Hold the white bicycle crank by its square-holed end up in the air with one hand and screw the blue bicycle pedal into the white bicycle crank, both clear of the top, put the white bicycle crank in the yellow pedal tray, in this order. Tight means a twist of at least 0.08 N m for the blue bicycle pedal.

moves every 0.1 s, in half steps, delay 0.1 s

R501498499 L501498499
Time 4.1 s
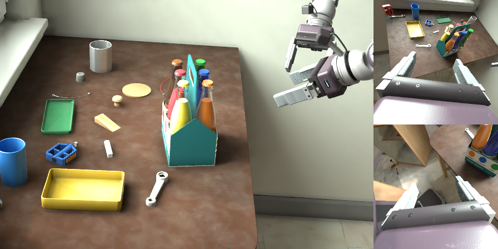C531 R594680620473565429412513545094e620574653 L564653543428557540545493589094e638560526

R501494499 L501494499
R501482499e500482500 L501482499e500482500
R503464500e500466500 L503464500e500466500
R503450500e501452499 L503450500e504454501
R503446500e504448496 L503446500e509452503
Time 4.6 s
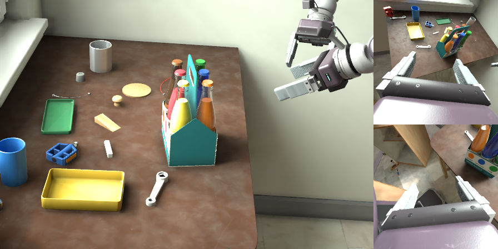C531 R594674620473565429412513545094e620571652 L564648543428557540545493589094e639556526

R501448499e503452497 L501448499e504452501
R500452500e500454500 L501452499e499454499
R500454500e499456501 L501454499e497454500
R501460499e496460504 L501460499e493458499
R501472499e492472506 L501474499e489468498
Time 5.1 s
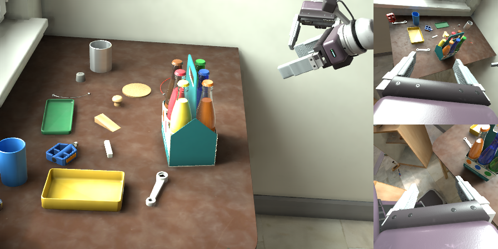C531 R594662620473565429412513545094e621558652 L564635543428557540545493589094e640544526

hold
hold
hold
hold
L503496500
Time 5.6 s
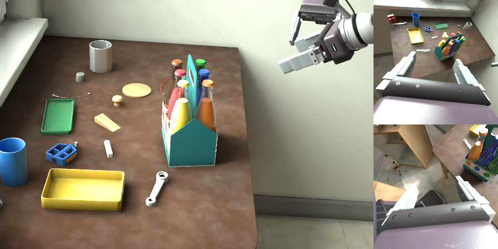C531 R594660620473565429412513545094e620554653 L564634543429557540545493589094e638540525

B501499501
B506497504
B515493509
B525489515
B533485520
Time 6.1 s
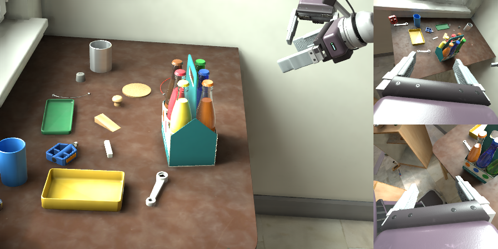C531 R590659620474565429411512544094e616554653 L562633543427557539543493590094e636540526

B541482525
B548479529
B555476533
B560475536
B563474538
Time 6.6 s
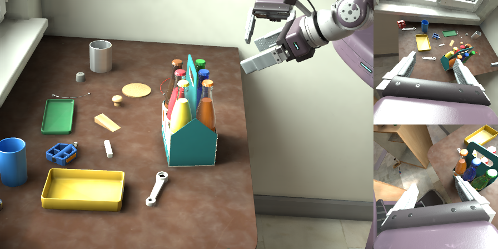C531 R561659619482565426407513534094e587554655 L540633540424557532534493594094e618540530

B566472540
B566472540
B567472541
B564473539
B561474537
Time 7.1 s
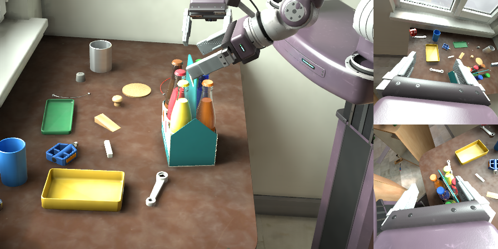C531 R519660613493565424403513521094e541554651 L511633531420557520520493598094e590540533

B556475534
B551478531
B544481527
B537484522
B528487517
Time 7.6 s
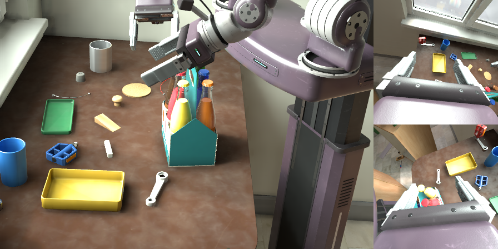C531 R489660603501565424401513509094e504554644 L489633521419557511509493599094e567540532

B518492511
B509496506
hold
hold
hold
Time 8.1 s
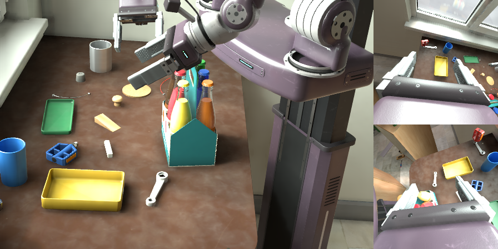C531 R482659601503565424401513507094e493554641 L484633518418557509506493600094e560540531

hold
hold
hold
hold
hold
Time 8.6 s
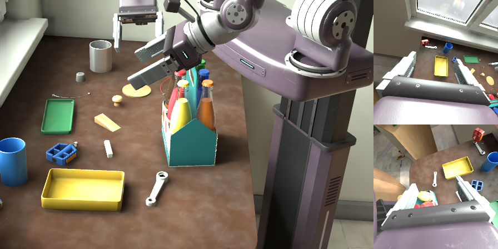C531 R481660600503565424401513507094e493554641 L484633518418557509506493600094e560540531

R496506499500486506500 L506512508505496494500
R486516495503470511500 L508526518512492487500
R479520494503462514500 L506532522516490485500
R479520494502464513500 L505532521516490485500
R480520495502464513500 L506534522515490484500
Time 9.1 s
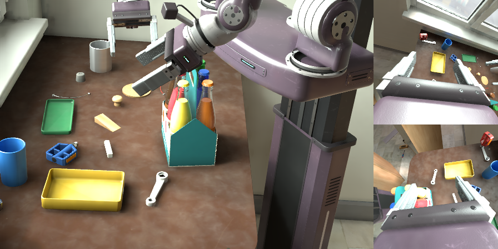C531 R478663600514567427401506486094e489557639 L485638522423563510500484599094e558540531

R483520495503464514500 L509532522515490484500
R484522496503464514500 L509532522515488484500
R483522495502464513500 L509534522514488483500
R480522495502462513500 L509534522512488484500
R479524497503462514500 L509536522512488484500
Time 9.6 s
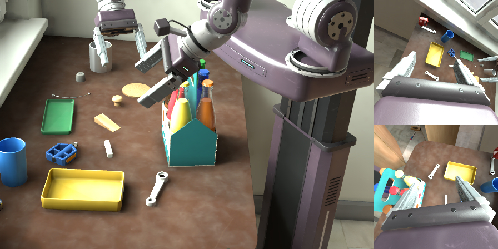C531 R473669598529571436411496454094e481563634 L487648528432572511486473595094e552542532

R480524498503464514500 L509536522512488484500
R481524496502464513500 L509536522511486483500
R481524496502464513500 L512536522509486484500
R480524498502464513500 L511538524509486484500
R480524498502464513500 L509538522509484484500
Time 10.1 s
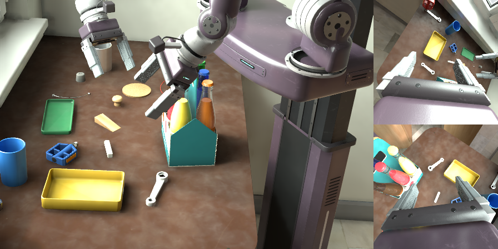C531 R467676597541576449432488428094e474569628 L488658534442581511471467590094e545545534

R479526497500462511500 L509538522508484483500
R479528497500462511500 L511540524506484484500
R477528498502462513500 L511540524506484484500
R479528497502462513500 L511542524506482484500
R479528497502464513500 L509542522504482484489
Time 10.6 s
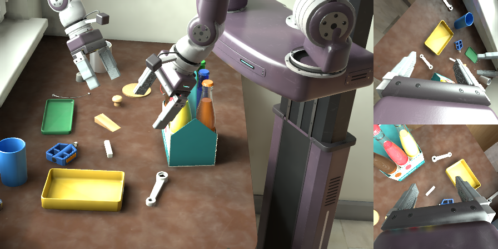C531 R461683597548581466462483409094e469576621 L490669540453588509453467581094e537551537

R480528498500464511500e479524472 L511542524502482486500e481516512
R477528498502464510496e479526472 L511542524502482486485e468528522
R477530498503462511500e485528472 L509544522499482486500e464530524
R476532497502462513500e490528469 L509546522499482486495e464534527
R476532497500462511500e488528472 L509546522499480486500e470536527
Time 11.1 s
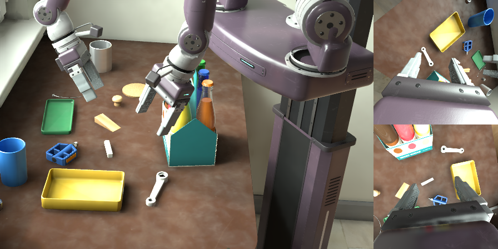C531 R454692596549586485500483401090e464585613 L492682546465594503434474570065e528560545

R476530497502462510500 L511546524498480487500e467536530
R477530498503462511500 L511546524498480487500
R474532498503462511500 L509548522497480489500
R474532495502464510500 L509548522495480490500
R474534495502464510500 L509548522495480490500
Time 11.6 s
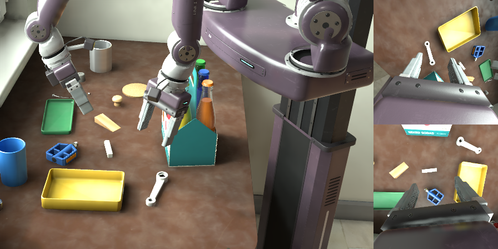C531 R447700596544590501532485406090e462591607 L494694552476597496421483559065e520568552

R476534497503462511500 L509548522495480490500
R474534498503462511500 L509550522494478492500
R473534497503462511500 L509552522493478493500
R473534497505462510500 L509552522491480495500
R473536494505462510500 L509552522490480493500
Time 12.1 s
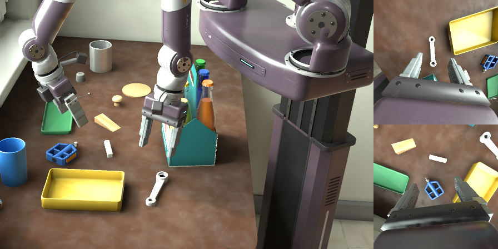C531 R439710595532593518565492424090e462603600 L496709559486598485409493541065e510583566

R473538494505462510500 L506552522488478495500
R473538494505462510500 L506552522490478496500
R474534495505464510500 L508550521490480499500
R484520496502476507500 L505530513493488499500
L503510506
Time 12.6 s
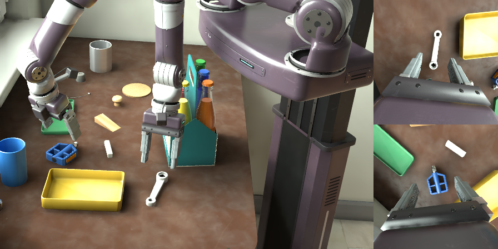C531 R432719594519594529585499447090e463612595 L497722564493596474403500526065e508597576

hold
hold
hold
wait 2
R503496500 L504498498
R506496500 L504496498
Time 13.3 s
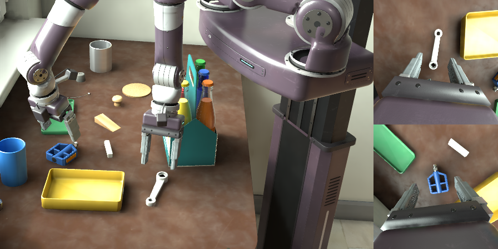C531 R432720594518594529585500448090e463612595 L497722564493596475403500526065e508597576

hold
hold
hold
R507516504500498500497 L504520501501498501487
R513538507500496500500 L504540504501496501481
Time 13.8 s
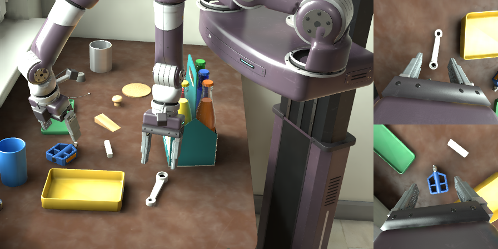C531 R433719594518594529585500448090e463612595 L497721564493596475403500526064e507598576

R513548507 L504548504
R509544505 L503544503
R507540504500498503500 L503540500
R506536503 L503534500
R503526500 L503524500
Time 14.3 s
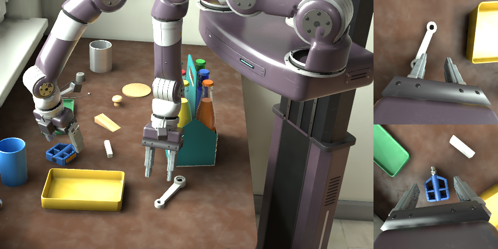C531 R435730596518594530586500450087e463621596 L497732565494597475403500524046e507607577

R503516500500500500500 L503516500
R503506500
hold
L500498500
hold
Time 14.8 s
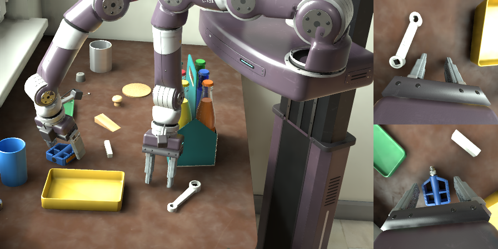C531 R435735596517594530587500450087e464626596 L498736565494597475403500524046e507611577

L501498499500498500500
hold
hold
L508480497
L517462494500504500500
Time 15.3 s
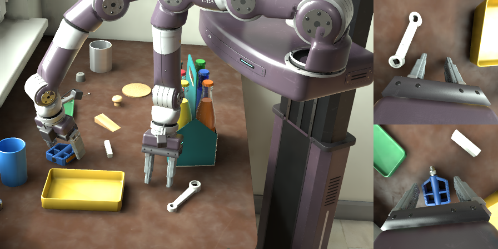C531 R435735596517594530587500450087e464626596 L497736565494597475403500523046e507611577

L534462487500516500500
L552476480500528500500
Re499502499 L564486475500534500500e506490500
Re497502497 L567490475500534500500e503500500
L560498479501530499500
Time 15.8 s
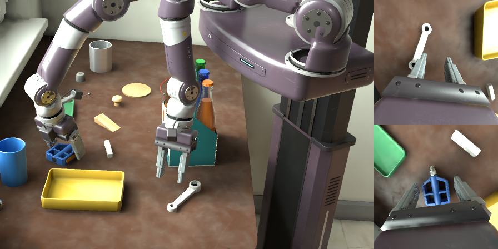C531 R435735596517594530587500450087e464625596 L508729560489597477409500542046e508605577

L548510484501524499500
L528522490500514500500
L515532495
L507532498
L501524499
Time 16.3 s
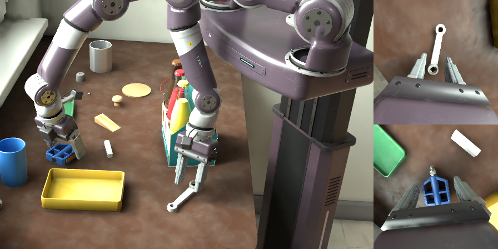C531 R435735596517594530587500450087e464625596 L516733557486597479416500555046e509611578

L501512499
hold
hold
hold
R500500500500500500489 L501506501500500500490
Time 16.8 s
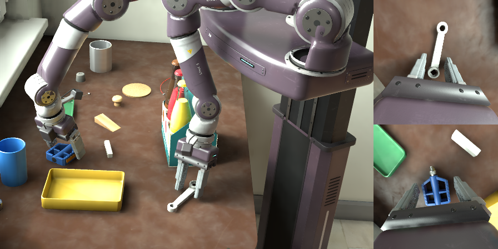C531 R435735596517594530587500450087e464625596 L516737557486597479416500554046e509614577

R500504500500500500460 L500510500500502500460
R503504500500500500460 L500508500500502500464
R503504500500498500490
R503504500500500500490
R503504500500500500490
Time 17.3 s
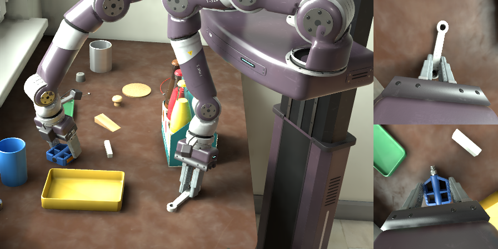C531 R435735596517594530587500450064e464626596 L516738558486597479417500555019e509615577

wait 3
R503500500 L501498499
R504482501 L501474499
R504460501 L501446499
R503442500 L500430497
R506440497 L500430494501500501500
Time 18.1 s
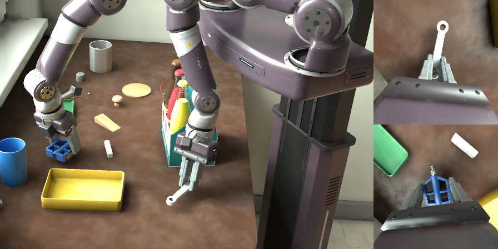C531 R434729596517594529587500450064e463619595 L516729557486597479417500555019e509606577

R508440491497500497500 L493434490510508507500
R511444485493498496500 L487442488519516509500
R508464488 L490464490516512506500
hold
hold
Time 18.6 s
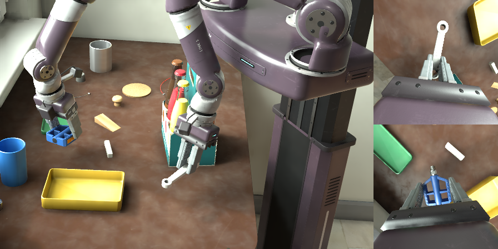C531 R436718594518595527587497451064e463608595 L513718555480598490421490561019e507595567

L501498501499500501500
hold
hold
hold
R501496499
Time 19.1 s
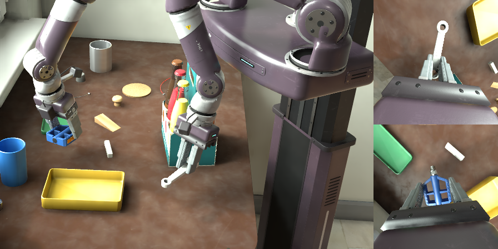C531 R436719594518595527587497451064e463608595 L513718555480597490421490561019e507595567

R507482490494498497500 L497488494506506503500
R516458474486496492500 L487466488516514509500
R523442458478496488500 L479448481523520513500
R527436451476496488500 L478444477526524516500
R527436451474494490500 L476444475526526516500
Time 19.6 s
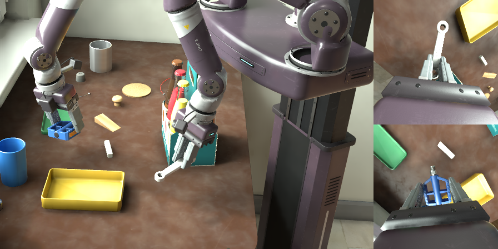C531 R438710588523596517588487454064e463601595 L510711553474596503429478567019e506590556

R525438452473494491500 L474444475523528516500
R527440454471494493500 L474444475520528516500
R527442454471494493500 L472444477519528518500
R525442452471494493500 L475444474518530516500
R524444454470494494500 L474446473515532516500
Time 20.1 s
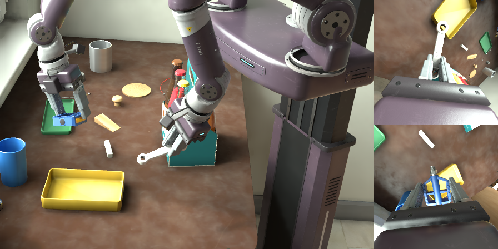C531 R444695576528596495589472464064e467586596 L502697546464589528452456576019e511578529

R524446454470494497500 L473446470512532517500
R524446454472494498500 L472446468509534517500
R524448454472494498500 L475450468506534517500
R522448452470494500500 L475452466502534515500
R524450454470496502500 L473454464496536513500
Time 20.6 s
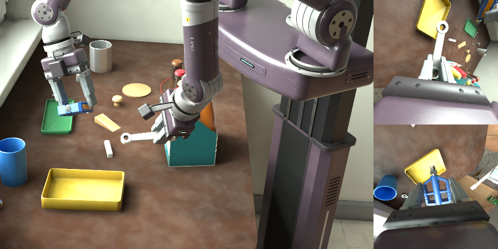C531 R450682564531591473590463478064e471576598 L495684538464581546483445582019e520568514

R522450455470496502500 L475454463492536512500
R522452455470496505500 L476458464490534510500
R522452455470496505500 L476462464486532509500
R522452455472496507500 L475464463482532508500
R521454457472498507500 L475466463479532505500
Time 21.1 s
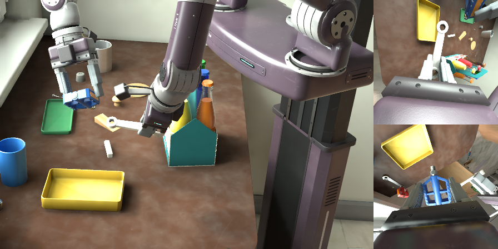C531 R455670552528583452593464490064e477568599 L488673529472583549514453587019e525561512

R520456455472498510500 L476470464476530502500
R520456455472498510500 L477474463473526500500
R521456457472500510500 L477476463470524500500
R522458455472500512500 L477476463470522500500
R522460455474500514500 L483480471476516499500
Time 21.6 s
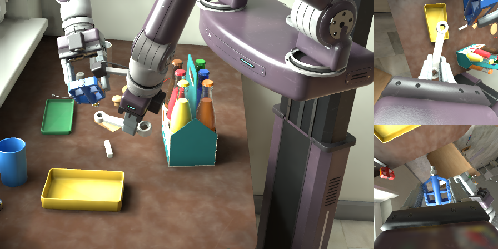C531 R460658539520571432596472500064e484562599 L481666517483593532538476589019e527555517

R521460457474502514500 L492490488487508499500
R521460457474502514500 L499496499
R520462455475502515500
R521464454477504516500
R521464457477506516500
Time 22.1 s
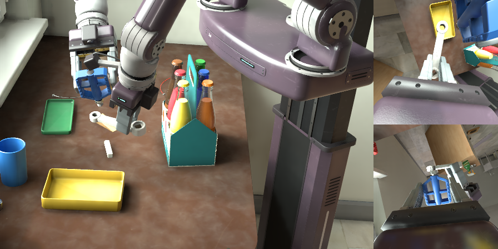C531 R464650528512558419599484503064e490560598 L480664516485595527541481589019e527555518

R517472470481504512500
R511484485490502507500
hold
L501498501
hold
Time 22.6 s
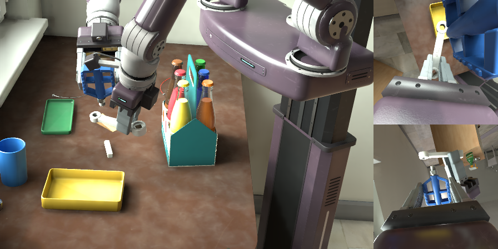C531 R467645522505550414600492501064e495559597 L480664516484595528541481589019e527555518

hold
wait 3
R502498504 L502496504
hold
L503498503
hold
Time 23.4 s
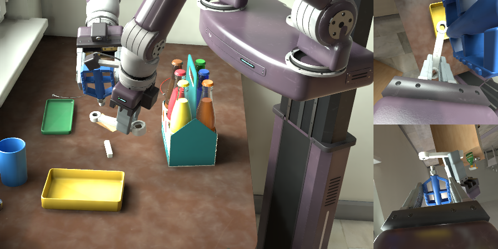C531 R467646522505550414600492501064e495559597 L480664516484595528541481589019e527555519

hold
R494506500499500499500
R486512501
R482516502497502497500
R483514503
R492514503499502499500
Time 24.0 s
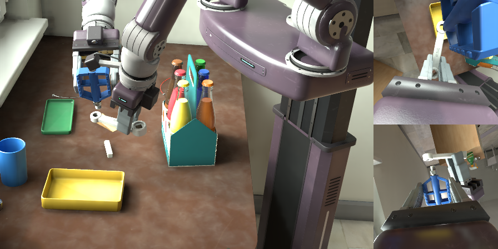C531 R464649522505549413600490501064e491563596 L480665516484595528541481589019e527555519

R500514503 L503496503
R504512504
R504510504
R501504501
R501502499
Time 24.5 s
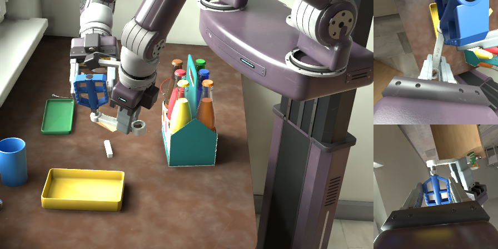C531 R463652523506548413599490501064e490565595 L480665516485595527541481589019e527555519

R501500496
R503500494501500501500
R503500497
R503498503
hold
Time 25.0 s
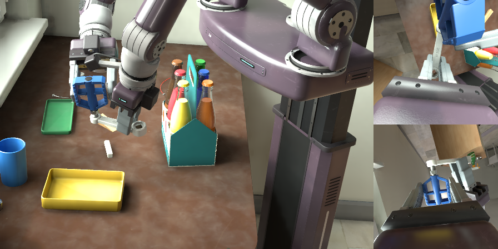C531 R463652522505549413599489500064e490565595 L480665516484595527541481589019e527555519

hold
hold
R501496501499500501516
R503494500499500501526
hold
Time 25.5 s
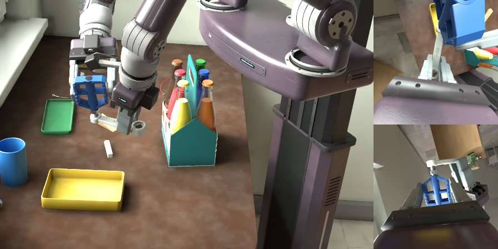C531 R463652522505549413599490500079e490565595 L480665516484595527541481589019e527555519

R502496504501500501500
R501488525
R500478547
R499472557
R498474555499500499500
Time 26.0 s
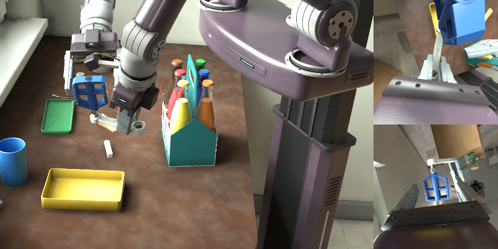C531 R463650526505549413600490500090e491563598 L480665516485595528541481589019e527555519

R499480545500504494500
R501486534500508489500
R504496520498516482500 L501496499503496503500
R503502508496522475500 L501496499506490500500
R504506501496524472500 L501496499507488498500
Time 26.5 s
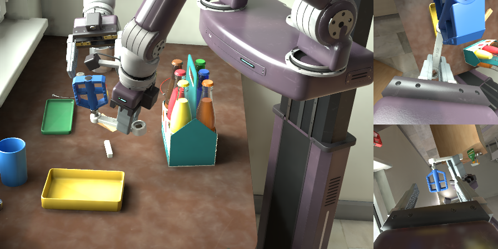C531 R462646537502548412598480492090e492559605 L480665516484594528540480590019e527555518

R506508497496524472500 L499496499506488500500
R504510496496524472500 L499494499507488501500
R504510496496524472500 L500494500507488501500
R504510496495524470500e504510493 L501496499507488498500
R505510494495524470500e510516495 L501496499507488498500e503504497
